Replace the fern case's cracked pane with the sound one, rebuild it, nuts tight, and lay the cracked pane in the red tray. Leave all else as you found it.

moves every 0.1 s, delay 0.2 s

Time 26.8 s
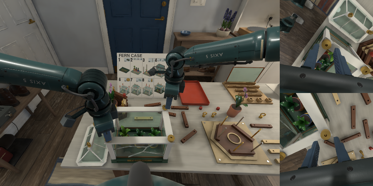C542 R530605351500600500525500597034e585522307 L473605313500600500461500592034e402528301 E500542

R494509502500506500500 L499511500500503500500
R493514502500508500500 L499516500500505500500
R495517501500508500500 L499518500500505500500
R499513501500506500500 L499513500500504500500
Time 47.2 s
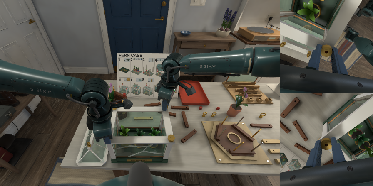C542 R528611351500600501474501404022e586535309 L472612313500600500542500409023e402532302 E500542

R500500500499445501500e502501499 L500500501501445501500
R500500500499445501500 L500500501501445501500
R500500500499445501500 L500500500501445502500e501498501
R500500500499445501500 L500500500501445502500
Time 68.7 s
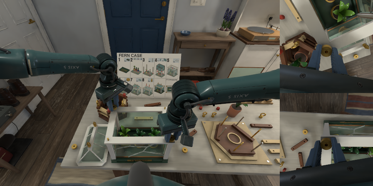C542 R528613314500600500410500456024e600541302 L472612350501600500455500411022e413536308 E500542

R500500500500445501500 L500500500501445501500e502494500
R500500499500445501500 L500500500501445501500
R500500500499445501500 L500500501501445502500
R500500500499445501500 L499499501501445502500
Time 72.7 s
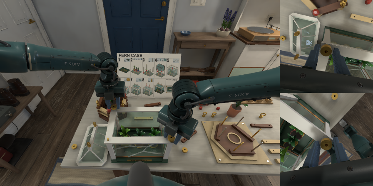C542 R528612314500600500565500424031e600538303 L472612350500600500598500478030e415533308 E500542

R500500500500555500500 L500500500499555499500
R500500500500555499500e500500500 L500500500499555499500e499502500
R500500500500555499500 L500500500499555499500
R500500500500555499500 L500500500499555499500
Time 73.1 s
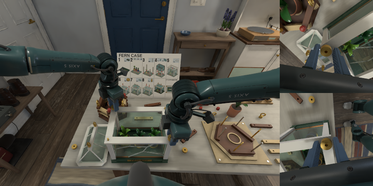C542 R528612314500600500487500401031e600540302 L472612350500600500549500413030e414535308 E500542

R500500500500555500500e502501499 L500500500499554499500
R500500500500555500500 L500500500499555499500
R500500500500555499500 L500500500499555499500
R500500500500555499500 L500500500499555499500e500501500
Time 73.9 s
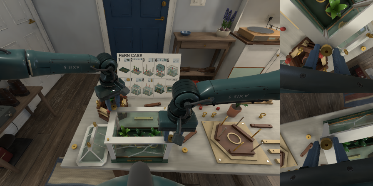C542 R528612314500600500401500512031e601542302 L472611350500600500413500450030e413537308 E500542

R500500500500547499492 L500500500500547499492
R500500500500509500500 L500500500500509500500
R499500500500467501492e499496500 L500500500500467501500e501496500
R500500500500448501500 L500500500501448501492
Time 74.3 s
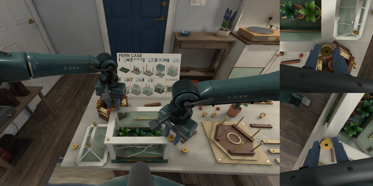C542 R528612314500600500439500579027e601543302 L472612350500600500403500526029e412539308 E500542

R500500500500445501500 L500500500501445501500
R500500500500445501492 L500500500501445501492
R500500500500445501500e499496500 L500500500501445501500e501495500
R500500500500445501500 L500500500501445501500
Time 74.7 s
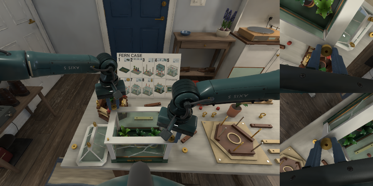C542 R528612314500600500402500517024e600541302 L473611350501600500411501454024e413538308 E500542

R500500500500445501500 L500500500501445501500
R499500500500445501500 L500499500501445501500
R499500500500445501500e500497500 L500499500501445501500e503495501
R500500500499445501500 L500499500501445501500
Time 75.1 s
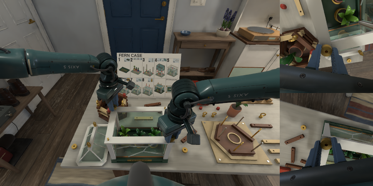C542 R528612314501600500421501439024e600540303 L472611350500600501474501403023e413536308 E500542

R500500500499445501500 L500499500501445501500
R500500499499445501500 L500499501501445501500
R500500499499445501500e500496499 L500499501501445501500e503494501
R500500500499445501500 L500499500501445501500
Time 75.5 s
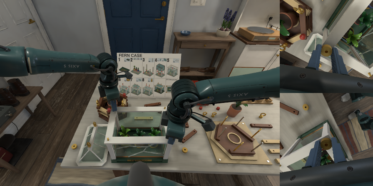C542 R528612314501600500482501402024e600539303 L472611350500600500545500411023e414535308 E500542

R500500500499445501500 L500499500501445502500
R500500500499445501500 L500499500501445502500
R500500499500445501500e499497500 L500499500501445501500e503492500
R500500500500445500500 L499499500501445501500
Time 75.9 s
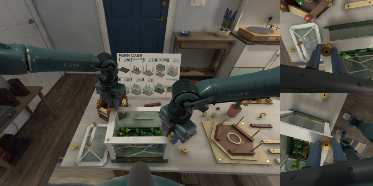C542 R528612314500600500561500420024e600538303 L473611350500600500596500473023e415533308 E500542

R500500500500445500500 L499499500501445501500
R500500500500445501500 L500499500501445502500
R500500500500445501500 L500499500500445502500
R500500500500445501500e499496500 L500499500500445501500
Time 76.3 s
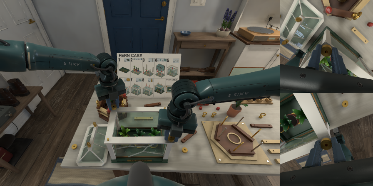C542 R528612314500600500600500502024e600538303 L472612350500600500579499562023e416530308 E500542

R500500500499445501500 L500499500501445501500e505492500
R500500500499444501500 L500499500501445501500
R500500499500448501500 L500499500501448501500
R500500499500468500500 L500499500500468500500
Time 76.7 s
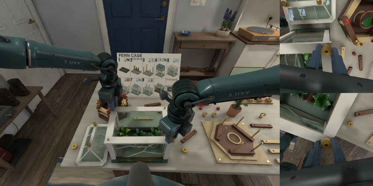C542 R528612314500600500566500575024e599536303 L472611350500600500507500600023e418526308 E500542

R500500500500489500500 L500499501500489500500
hold
R500500500 L500499500
R500500500500504500510 L500499500500504500510
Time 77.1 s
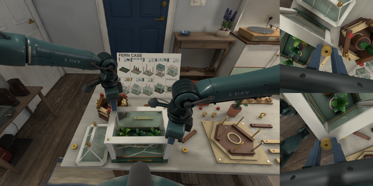C542 R528612314500600500532500595024e599536303 L472611350500600499468501595023e418526308 E500542

R500500500500523500507 L500499500500523499508
R500500500500544500500e499499500 L500500500500544499500
R500500500500553500500 L500501499499553499500
R500499500500555500500 L500501499499554500500e499505501
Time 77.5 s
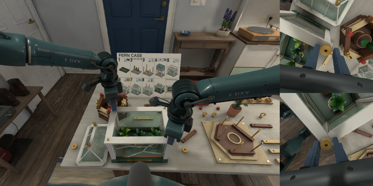C542 R528612314500600500554500584031e599536303 L472611350500600500492500600031e417527308 E500542

R500500500500555499500 L500500500499555499500
R500500500500555499500 L500500500499555499500
R499500500500555500500 L499501500499555499500
R500500500500555500500e502501499 L500500500499555499500
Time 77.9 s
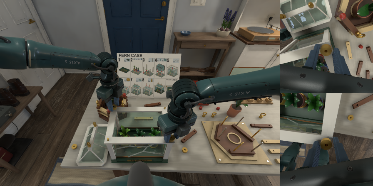C542 R528612314501600500598499518031e599538303 L472611350500600499568500573031e416530308 E500542

R501500500500555500500 L500500500500555499500e499502500
R500500500500555500500 L500501500500555499500
R500500500500555499500e501501500 L500500500499555499500
R500500500500555499500 L500500500499555499500
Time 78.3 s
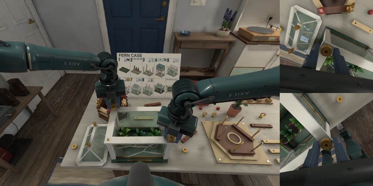C542 R528612314500600500585500447031e600538302 L472611350500600500600500510031e415531308 E500542

R500500500500555499500 L500500500499555499500
R500500499500555500500e499499500 L500500499499555499500
R500500500500555500500 L500500500499555499500
R500500500500555499500 L500500500499555499500
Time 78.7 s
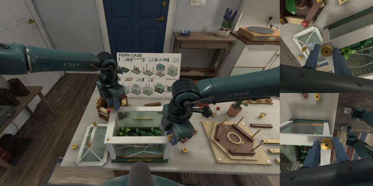C542 R528612314500600500518500402031e600539302 L472611350500600500574500433031e414533308 E500542

R500500500500555499500 L500501500499555499500e500501500
R499500500500555500500 L500501500499555499500
R500500500500555500500 L501500500499555499500
R500500500500555499500e501500500 L500500500499555499500
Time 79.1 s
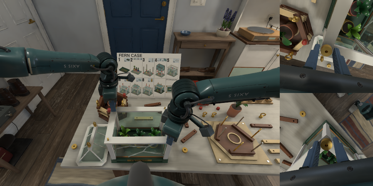C542 R528612314500600500439500421031e600539302 L472611350500600500500500400031e414535308 E500542

R500500500500555499500 L500500500499555499500
R500500500500555499500 L500500500499555499500
R500500500500555499500e501500500 L500500500499555499500
R500500501500555499500 L500500500499555499500
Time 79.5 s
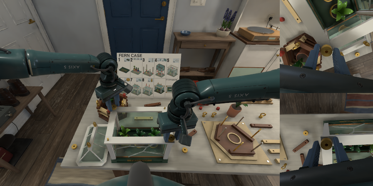C542 R528612314500600500400500502031e601541302 L473611350500600500419500441031e413537308 E500542

R500500500500555499500 L500500500499555499500
R500500500500547499492 L499500500499547499492
R500500500500508500500 L500500500500508500500e501497500
R500500500500467501492e499496500 L500500500501467501492
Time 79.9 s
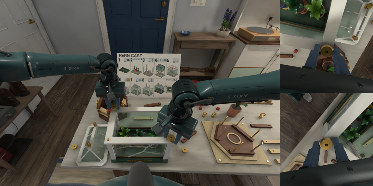C542 R528612314500600500433500574031e601542302 L472612350500600500402500519031e412539308 E500542

R500500500500449501492 L500500500501449501492
R500500500500445500500 L500500500501445501500
R500500500500445500500 L500500500501445501492
R500500500500445501492 L500500500501445501500
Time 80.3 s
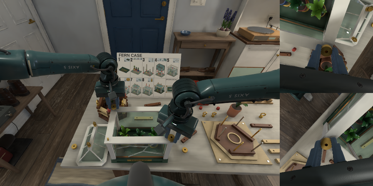C542 R528612314500600500412500547023e601541302 L472611350500600500401500484024e413537308 E500542

R500500500500445501500e500496500 L500500500501445501500e501496500
R500500500500445501500 L500500500501445501500
R500500500500445501500 L500500500501445501500
R500500500499445501500 L500500500501445501500e502493500
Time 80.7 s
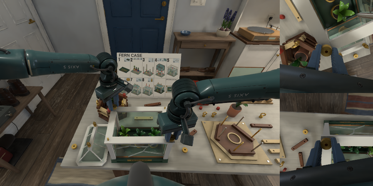C542 R528612314500600500406500466022e600540302 L472611350500600500446500416024e413536308 E500542

R500500500499445501500 L500500500501445501500
R500500499499445501500e500495500 L500500501501445501500
R500500499499445501500 L500499501501445501500
R499500499499445501500 L500499501501445501500
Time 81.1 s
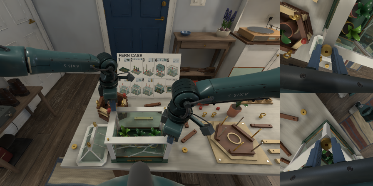C542 R528612314501600500462501408022e600540303 L472611350500600500526500403024e414534308 E500542

R500500499499445501500 L500499500501445502500
R500500500499445501500 L500499500501445502500
R500500500499445501500e499498500 L500499500501445502500
R500500500499445500500 L499499500501445501500e503492500
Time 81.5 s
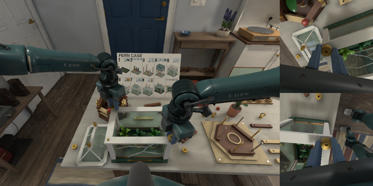C542 R528612314500600501543500410022e600539302 L473611350500600500589500454024e414533308 E500542

R500500500500445500500 L499499500501445501500
R500500500500445501500 L500499500501444502500
R500500500499445501500 L500499500501445502500
R500500500499445501500e500497500 L500499500500445502500
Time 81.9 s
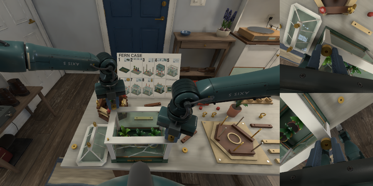C542 R528612314500600500598500481022e600538303 L472611350501600500590499544023e416530308 E500542

R500500499500445501500 L500499500500445501500
R500500499500445501500 L500499500501445501500
R500500500500445501500 L500499500501445501500
R500500500499448501500 L500499500501449501500e504491499
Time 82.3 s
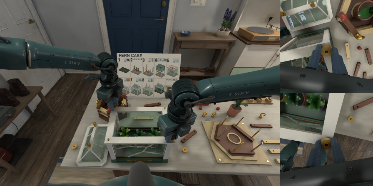C542 R528612314500600500586500551022e600537303 L472611350500600500537500593023e417529308 E500542

R499500500499468500500 L500499501500468500500
R499500499500489500500 L500499501500488500500
L500499500
R500500500
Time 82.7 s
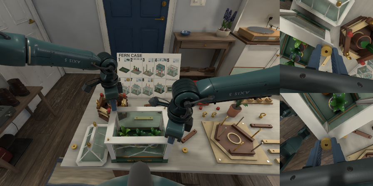C542 R528612314501600500533499594022e599537303 L472611350500600499468501595023e418526308 E500542

R500500500499504501510 L500499500500504500510
R500500500499523500508e500498500 L500499500500524500507
R500500500500544500500 L500499500500544499500
R500500500500553500500 L500501499499553499500
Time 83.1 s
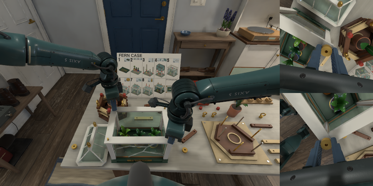C542 R528612314500600500539500592028e599537303 L472611350500600500474500597030e418526308 E500542

R500500500500555500500e499501500 L500501499499555500500
R500500500500555499500 L500500500499555499500
R500500500500555499500 L499501500499555499500
R500500500500555499500 L499501500499555499500
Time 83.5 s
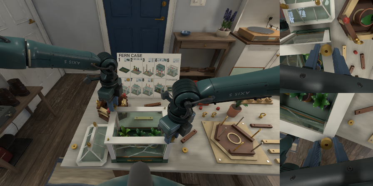C542 R528612314500600500588500547030e600537303 L473611350500600500542500591030e416529308 E500542

R500500500500555500500e501500499 L501500500499555499500
R500500500500555500500 L501500500499555499500e500502500
R500500500500555499500 L500500500499555499500
R500500500500555499500 L500499500500555499500
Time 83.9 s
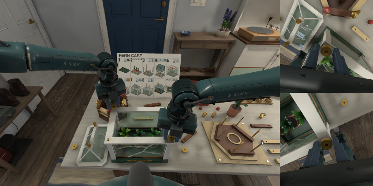C542 R528612314500600500590500456030e600537303 L472611350500600499598500520030e415531308 E500542

R500500500500555500500 L500501500499555499500
R500500500500555500500e502500499 L500500500499555499500
R500500500500555499500 L500500500499555499500
R500500500500555499500 L499501500499555499500
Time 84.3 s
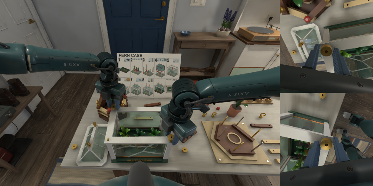C542 R528612314500600500538500407030e600539302 L473611350500600500586500449030e415533308 E500542

R500500500500555499500 L500501500499555499500
R500500500500555499500e500501500 L501500500499555499500e500500500
R500500500500555499500 L500500500499555499500
R500500500500555500500 L500500500499555499500
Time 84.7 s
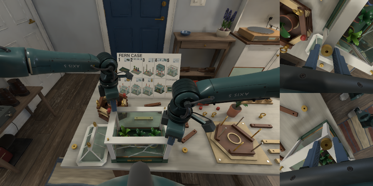C542 R528612314500600500457500410030e600539302 L472611350500600500520500402030e414536308 E500542

R500500500501555500500e501502499 L500500499499555499500
R500500500500555499500 L500500500499555499500
R500500500500554499500 L500500500499555499500
R500500500500555499500e500500500 L500500500499555499500e499502500
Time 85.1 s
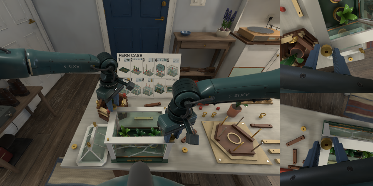C542 R528612314500600500404500471030e601540302 L472611350500600500441500419030e413536308 E500542

R500500500500555499500 L500500500499555499500
R500500500500555499500 L500500500499554499500
R500500500500547500492 L499500500499547499492
R500500500500509500500e500498500 L500500500500509500500e499497499
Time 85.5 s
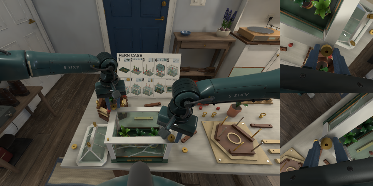C542 R528612314500600500420500560030e600541302 L472611350500600500400500500030e412539308 E500542

R500500500500468500500 L500500500501468501500
R500500500500448501492 L500500500501448501492
R500500500500444501500 L500500500501445501500
R500500500500445501492e500496500 L500500500501445501492
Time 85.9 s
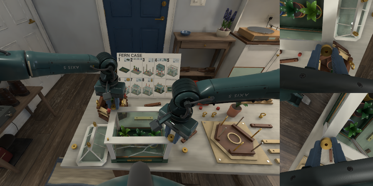C542 R528612314500600500417500556024e601541302 L472611350500600500400500494024e413538308 E500542

R500500500500445500500 L500499500501445501500
R500500500500445501500 L499499500501445501500
R500499499500445501500 L500499500501445501500e502493500
R500499499500445501500 L500499500501445502500
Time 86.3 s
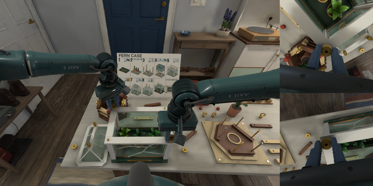C542 R528612314500600500403500476024e600540302 L473611350501600500437501422024e412537308 E500542

R500499500500445501500e499495500 L500499500500445502500
R500499500499445501500 L500499500501445501500
R500499500499445501500 L500499500501445501500
R500499499500445501500 L500499500501445501500
